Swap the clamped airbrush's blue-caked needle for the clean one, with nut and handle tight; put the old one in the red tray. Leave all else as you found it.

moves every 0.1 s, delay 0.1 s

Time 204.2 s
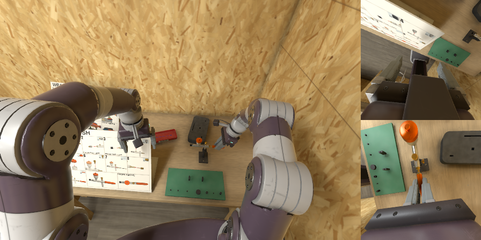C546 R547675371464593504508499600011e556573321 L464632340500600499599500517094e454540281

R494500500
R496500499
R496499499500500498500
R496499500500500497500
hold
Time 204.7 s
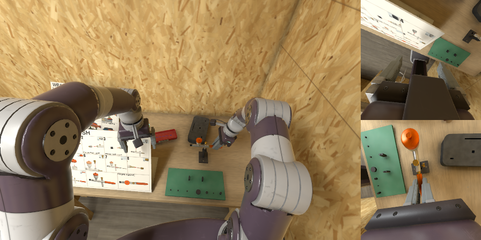C546 R544675371465594503508499600011e554572321 L464633340500600499599500517094e454540281

R499499499
hold
hold
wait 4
R500499499500500500514
R500499499500500500513
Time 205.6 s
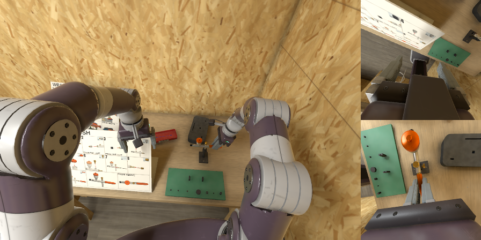C546 R544675371467594503508499600011e554572321 L464632340500600499599500517094e455540281

hold
hold
R499500499500500504497
R497501499500500511500
R496501499501500516500
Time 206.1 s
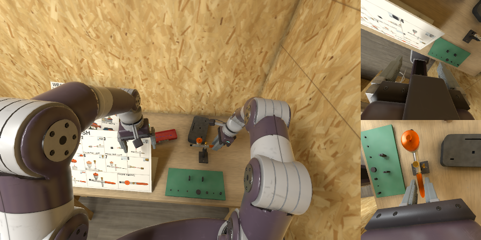C546 R544675371464593503508500600022e555573321 L464632340500600499599500517094e455540281

R496501499502501518500
R495500500502501518500
R495500499502500518500
R496499499502500518500
R496499499502500518500
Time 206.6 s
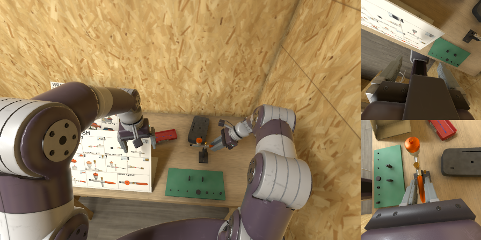C546 R542676371436577505508500600022e563581323 L464632340500600500599500517094e454540281

R496499499502500518500
R497499499502501518500
R497499499501501518500
R497499499501500518500
R497499499502500518500
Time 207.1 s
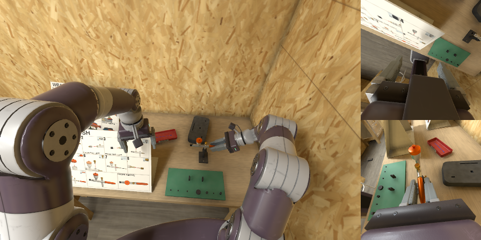C546 R540675372414551507508500600022e572594326 L464632340500600500599500517094e454540281

R497499499502500518500
R497499499501500518500
R497499499501501518500
R497499499501501518500
R498498499501500518500
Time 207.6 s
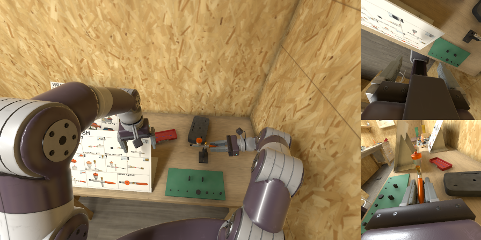C546 R539675372402519508508500600022e577611328 L464632340500600500599500517094e454540281

R499498498501500514500
hold
hold
R498499499
hold
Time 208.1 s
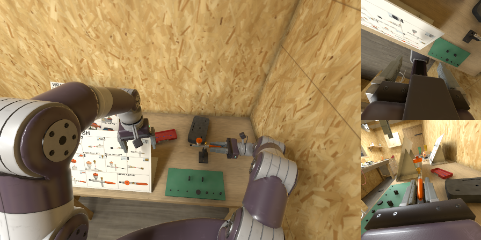C546 R539675371400500508508500600022e577621329 L464633340500600499599500517094e454540281

R499499499500500500484
hold
hold
hold
R498499499496500500500
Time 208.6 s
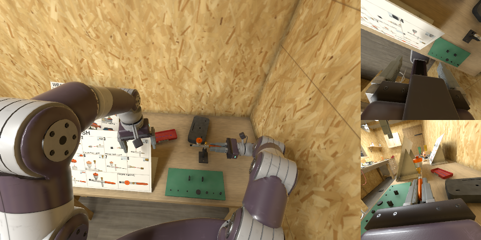C546 R539675372400500508508500600012e577622329 L464632340500600499599500517094e454540281

R496499499489500501500
R495499499476500502500
R496499498459501505500
R496498498449501505500
R496498498446501505500
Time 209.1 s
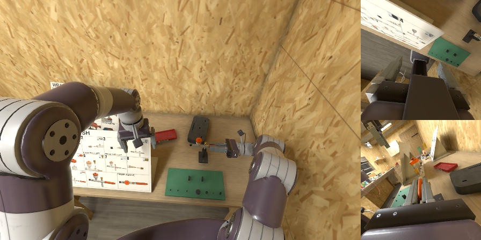C546 R538675371400501508507537593012e577620330 L464632340500600500599500517094e454540281

R496498498446501505500
R496498499445501505500
R496498499445502504500
R496497499446502504500
R496497500446501504500
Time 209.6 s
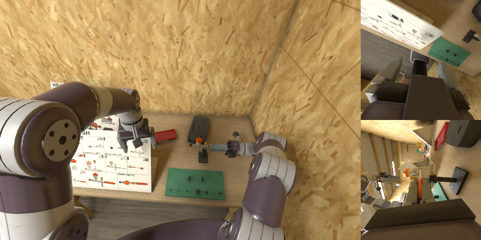C546 R538674371400500507502599516012e578618332 L464632340500600500599500517094e454540281

R496498500446501504500
R496498500446501504500
R496498501445501503500
R496498501445501503500
R496498501445501504500
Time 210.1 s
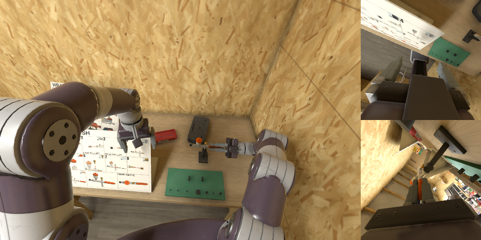C546 R538673371400500507494564423011e579616333 L464632340500600499599500517094e454540281

R496499501446500503500
R496499501445500503500
R496500501446500503500
R496500501446500504500
R496500501445500504500
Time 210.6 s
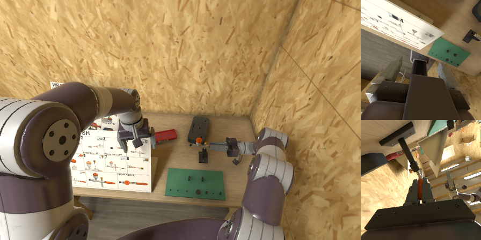C546 R538673372400500507493466406011e579616334 L464632340500600499599500517094e454540281

R496501501445499504500
R496501501446500504500
R496501500446500504500
R496501500446499504500
R496501499446499504500
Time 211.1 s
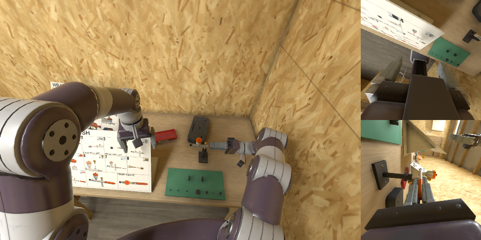C546 R538674373400500508499402482011e579616335 L464632340500600500599500517094e454540281

R496501499446500505500
R496501499446500505500
R497500499458500504514
R498500499480500502508
R499499499507500500500
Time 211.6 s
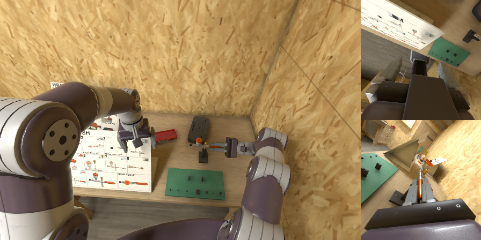C546 R538674373400500508506428570025e580617335 L464632340500600500599500517094e454540281

R501498499534500498500
R501497499549500496500
R500497499553500495500
R499497499554500496500
R499497499554500496500
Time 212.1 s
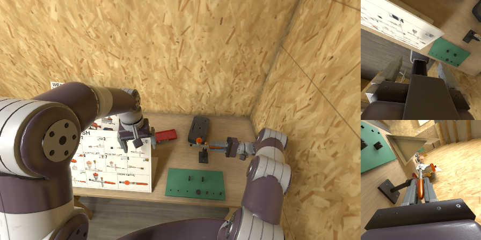C546 R539674373400500508502401516019e580617334 L464632340500600499599500517094e454540281

R499497499554500495500
R499497498554500495500
R499497497553500495500
R499498497554500495500
R499498497554500495500
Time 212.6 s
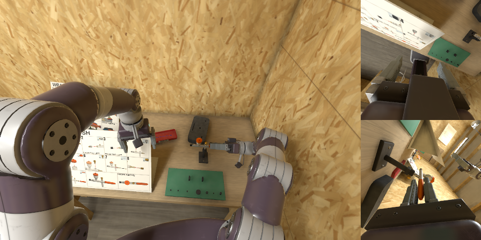C546 R538673372400500508494435424019e580616334 L464633340500600499599500517094e454540281

R499498497553499496500
R499499497554499496500
R499500497554500496500
R499499497554501496500
R499499497553500495500
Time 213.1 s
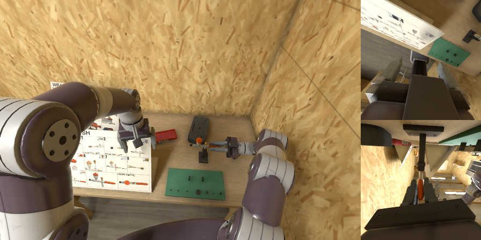C546 R538673371400500507493533406019e579616333 L464633340500600499599500517094e454540281

R499500498553500495500
R500501498554500496500
R500501498553500496500
R499501499554500496500
R499501499554500496500e500502499
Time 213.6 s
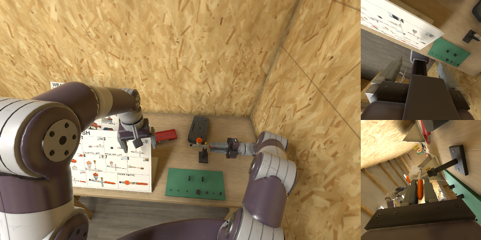C546 R539674371400500508499598480019e579618331 L464633340500600499599500517094e454540281

R499501499554500496500
R499500500553500496500
R499500500554501495500
R499500500554501495500
R500500500553500496500
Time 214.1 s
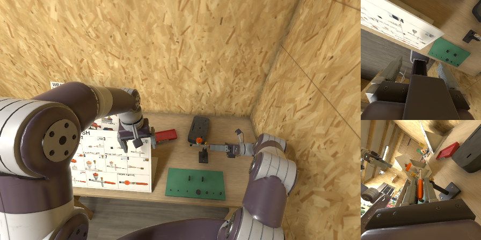C546 R538675371400500509507567574019e578619330 L464632340500600499599500517094e454540281

R500499501554499496500
R499499501554500496500
R499499500541500497500
R499499499519500498500
hold
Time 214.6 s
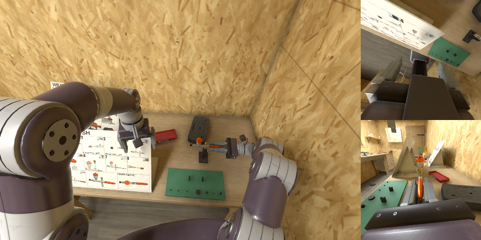C546 R539675372400499508508477597019e577623328 L464632340500600499599500517094e454540281

hold
hold
hold
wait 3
R499498499500500500486
hold
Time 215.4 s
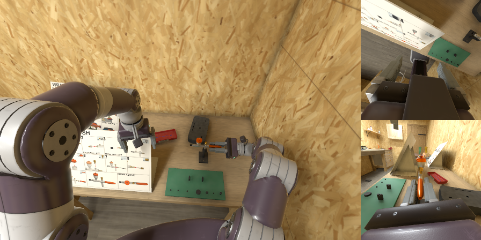C546 R539675372400500508508474596019e577623328 L464632340500600499599500517094e454540281

hold
hold
R499499499488500501500
R499498498466500503500
R499498497451501504500
R499498497448501504500
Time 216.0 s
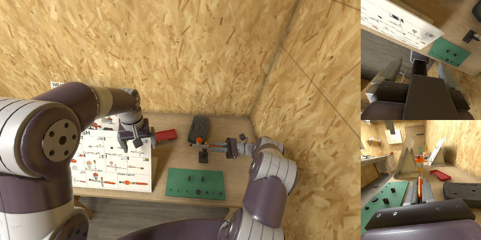C546 R538675372400500508508499600012e577622328 L464632340500600499599500517094e454540281

R499498498448500504500
R499497498447500504500
R499497498446501504500
R499497499447501504500
R499497499447501504500
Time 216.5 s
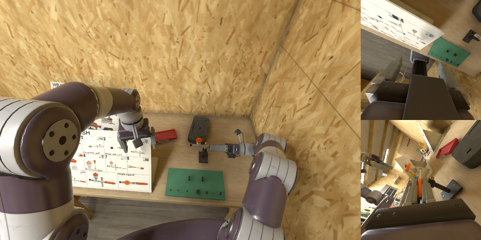C546 R538674371400500508504585553012e578619330 L464632340500600499599500517094e454540281

R499497500446501504500
R499497500446501504500
R499497500447501504500
R499498501447500504500
R499498501447500504500
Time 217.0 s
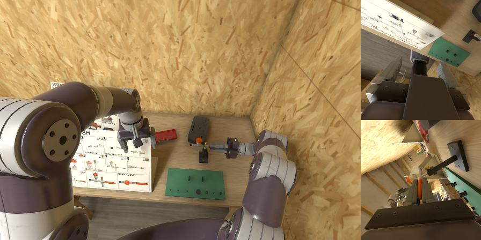C546 R538673371400500508497589454012e579616332 L464632340500600499599500517094e454540281

R499498501446501504500
R499499501446500504500
R499499501446500504500
R499500501447500504500
R499500501447500504500
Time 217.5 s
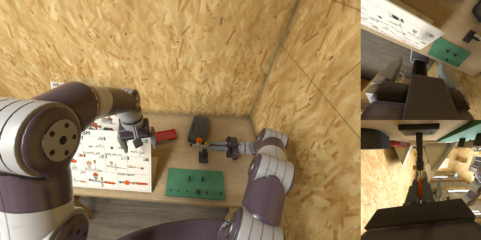C546 R538673372400500507493506400012e580616333 L464632340500600499599500517094e454540281

R499500501446500503500
R499501500446500504500
R499501500446500504500
R499501500447500504500
R499501499446500504500
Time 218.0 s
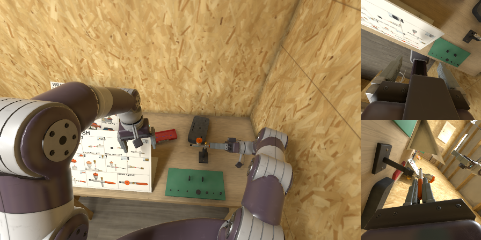C546 R539673372400500507496417444012e580616334 L464632340500600499599500517094e454540281

R499501499446500504500
R499501498447500504500
R499501498447500504500
R499500498446500505500
R499500498458500504515
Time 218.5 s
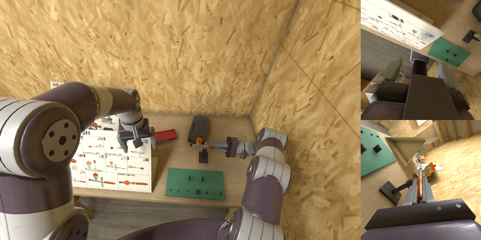C546 R538674372400500508504409542012e580617335 L464632340500600499599500517094e454540281

R499499498481500502508
hold
hold
R499498499513500499500
R499498500534500497500
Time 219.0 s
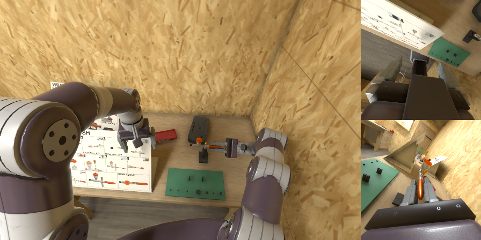C546 R538675372400499508506432573020e580617335 L464632340500600499599500517094e454540281

R499497500549500496500
R499497499553500496500
R499497499554500495500
R499497499554500495500
R499497498554500496500
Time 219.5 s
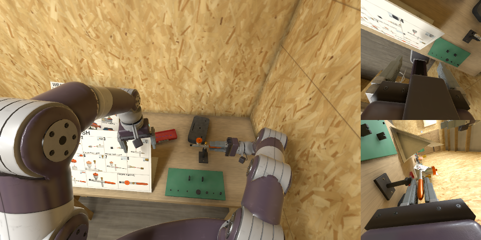C546 R538674373400500508500400496020e580617334 L464632340500600499599500517094e454540281

R499497498553500496500
R500498498553500495500
R500498497554500495500
R499498497554500496500
R499498497553500496500
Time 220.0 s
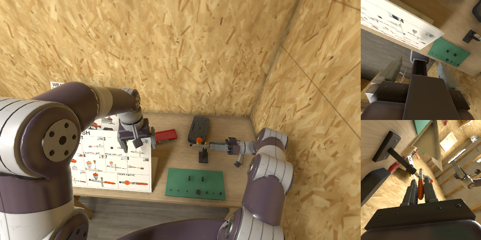C546 R538673372400500508493453412020e579616333 L464632340500600499599500517094e454540281

R499498497554500495500
R499499497554500495500
R499500497553500496500
R499500497554500496500
R499500498553500495500e500500500
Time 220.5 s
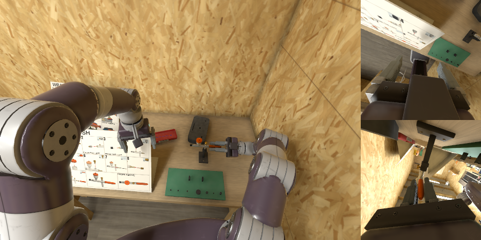C546 R538673371400500508493552415020e579616332 L464632340500600499599500517094e454540281

R499500498554500495500
R499501498554500496500
R500501499554500496500
R500501499553500496500
R499501499554500496500
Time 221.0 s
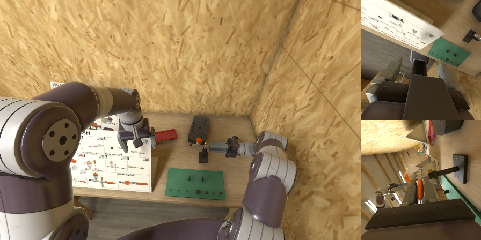C546 R538674371400500508500600500020e579617331 L464633340500600499599500517094e454540281

R499500499554500496500
R499500500553500495500
R499500501554500495500
R499500501554500496500
R499500500554500496500
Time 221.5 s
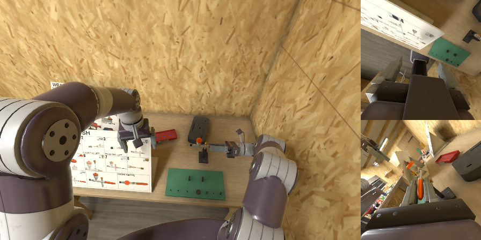C546 R538675371400500508507551586020e578620329 L464633340500600499599500517094e454540281

R499499500553500496500
R500498500541500497500
R499499499520500499500
R499499499
hold
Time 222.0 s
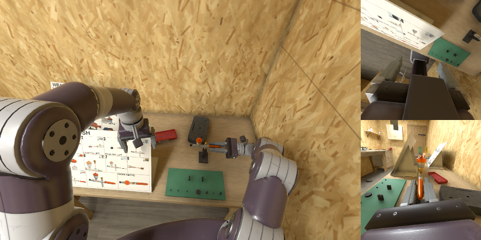C546 R538675372400499508508474596020e576623328 L464633340500600499599500517094e454540281

hold
R499499499500500499486
hold
R499499499500500500500
hold
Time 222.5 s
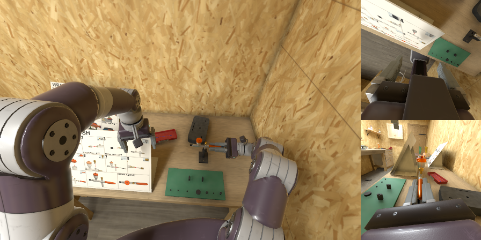C546 R538675372400500508508473596012e576623328 L464633340500600499599500517094e454540281

R499499499487500501500
R500499498465500503500
R500498497451501504500
R500498497448501504500
R500498498447500504500
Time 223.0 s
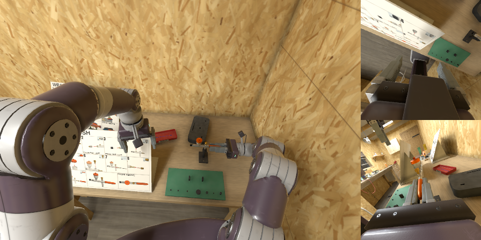C546 R538675371400500508508529595012e577621329 L464633340500600499599500517094e454540281

R500497498447500504500
R500497498447501504500
R500497498446501504500
R500497499446500504500
R500497499446500504500
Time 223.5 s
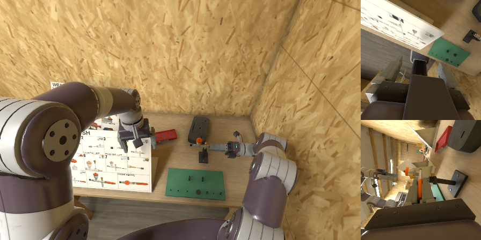C546 R538674370400500508502597524012e578618330 L464633340500600499599500517094e454540281

R500497500447501504500
R500497500447501504500
R500497500447500504500
R500498501447500504500
R500498501447500504500
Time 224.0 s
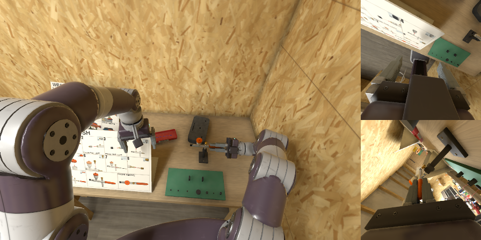C546 R538673371400500507495571429012e579616332 L464633340500600499599500517094e454540281

R500498501446500504500
R500499501446500504500
R500499501447500504500
R500500501447500504500
R500500501446500504500
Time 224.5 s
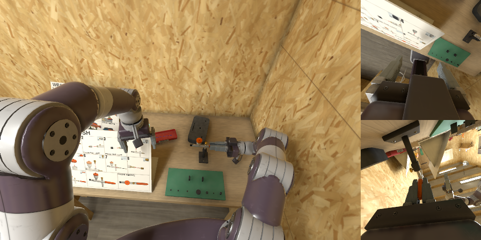C546 R538673372400500507493475403012e580616333 L464633340500600499599500517094e455540281

R500500500447500504500
R500501500447500504500
R500501500446500504500
R500501499446500504500
R500501499447500504500
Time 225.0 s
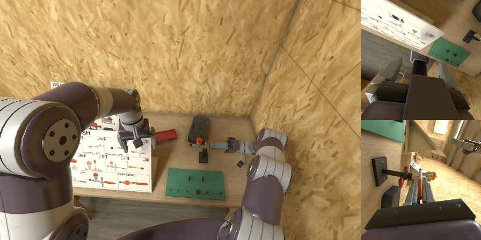C546 R539674373400500507498404473012e580617334 L464633340500600499599500517094e455540281

R500501498447500504500
R500501498446500504500
R500500498446500504500
R500500498460500503514
R500499498481500502508
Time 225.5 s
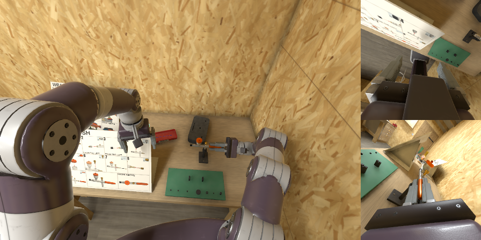C546 R538675372400500508505425566012e580617335 L464633340500600499599500517094e454540281

hold
hold
R499499499513500499500
R499498500534500497500
R499497500549500496500
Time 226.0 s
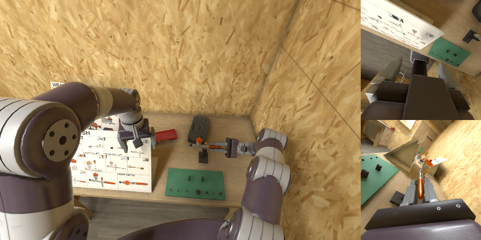C546 R539675372400499508505422562020e580618335 L464633340500600499599500517094e454540281

R499497499554500496500
R499497499554500496500
R499497499553500496500
R499497498553500495500
R499497498554500495500
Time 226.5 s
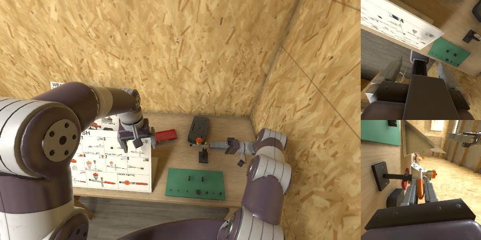C546 R538674372400499507498406466020e580617334 L464633340500600499599500517094e454540281

R500497498554500496500
R500497497554500496500
R499498497553500496500
R499499497553500495500
R499499497553500495500
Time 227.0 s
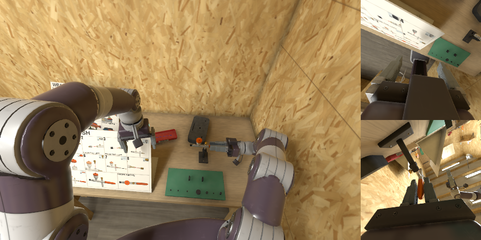C546 R539673372400500507493481402020e579616333 L464633340500600499599500517094e454540281

R499499497554500496500e501498499
R499499497554500496500
R499500497554500495500
R499501497554500495500
R499501498554500496500
